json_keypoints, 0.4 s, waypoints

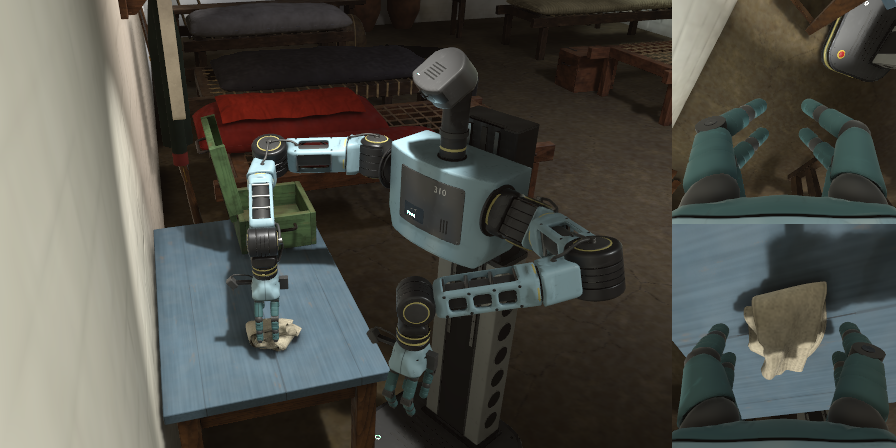R 463 -189 61, 0 0 -100, -58 -81 0, 112, tips 18 -66 131, 19 66 131, -19 66 131, -19 -66 131. L 454 277 151, 0 0 -100, -96 -29 0, 35, tips 19 26 131, 19 -26 131, -19 -26 131, -19 26 131. Base. Camera 1121 873 1013, -56 -68 -48, -77 64 0
{"right": {"points": [462.6, -189.3, 181.3, 500.7, -135.2, 61.5, 424.4, -242.5, 61.1], "thumb": [18.2, -65.7, 131.3], "index": [18.6, 66.1, 131.4], "middle": [-18.6, 65.8, 131.4], "ring": [-18.6, -66.1, 131.2]}, "left": {"points": [453.8, 277.0, 270.9, 427.2, 268.8, 150.9, 480.0, 285.0, 150.8], "thumb": [18.6, 25.7, 131.2], "index": [18.6, -25.7, 131.1], "middle": [-18.6, -25.9, 131.0], "ring": [-18.6, 25.7, 130.8]}, "base": [0.0, 0.0, 0.000]}

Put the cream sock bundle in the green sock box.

{"right": {"points": [463.0, -189.1, 138.3, 501.2, -135.1, 18.5, 424.8, -242.4, 18.1], "thumb": [18.3, -65.8, 131.4], "index": [18.6, 66.5, 131.4], "middle": [-18.6, 66.1, 131.5], "ring": [-18.6, -66.5, 131.3]}, "left": {"points": [453.9, 277.2, 270.6, 427.4, 269.0, 150.7, 479.9, 285.1, 150.6], "index": [18.6, -25.5, 131.0], "middle": [-18.6, -25.6, 130.9], "ring": [-18.6, 25.8, 130.8]}, "base": [0.0, 0.1, 0.000]}
